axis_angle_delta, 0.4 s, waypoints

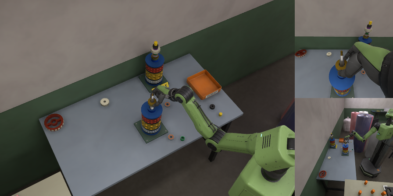R 676 -147 280, 32 42 -85, 80 -60 0, 23, tips 15 20 124, 15 72 125, 6 45 63, -10 43 56. Base. Camera 132 598 1590, 36 -46 -81, -77 -63 2

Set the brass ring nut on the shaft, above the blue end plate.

position: 0.0 0.0 -2.6; rotation: 0.76 -0.37 0.53 0.1; gripper: 0.8; thumb: 0.2 2.2 -0.5; index: 0.3 -2.2 -0.6; middle: 0.0 0.0 0.0; ring: 0.0 0.0 0.0
base: 0.0 0.0 0.0
